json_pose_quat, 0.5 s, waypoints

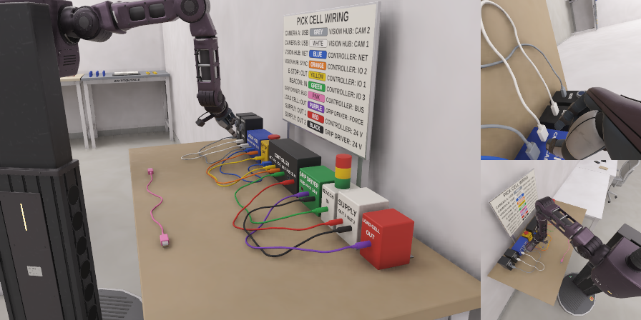R 226 -552 94, 25 -54 -81, 91 41 0, 7, tips 12 25 104, 13 53 106, 5 37 62, -8 34 55, -18 33 50. Base. Camera -1088 -790 417, 94 15 -30, 15 -99 -2
{"arm": {"position": [0.226, -0.552, 0.094], "rotation": [0.263, 0.516, 0.798, -0.168], "gripper": 0.007, "thumb": [0.012, 0.025, 0.104], "index": [0.013, 0.053, 0.106], "middle": [0.005, 0.037, 0.062], "ring": [-0.008, 0.034, 0.055], "little": [-0.018, 0.033, 0.050]}, "base": [0.000, 0.000, 0.000]}

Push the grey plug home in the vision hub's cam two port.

{"arm": {"position": [0.220, -0.554, 0.091], "rotation": [0.260, 0.517, 0.798, -0.167], "thumb": [0.013, 0.025, 0.104], "index": [0.012, 0.053, 0.106], "middle": [0.005, 0.036, 0.061], "ring": [-0.009, 0.035, 0.054]}}
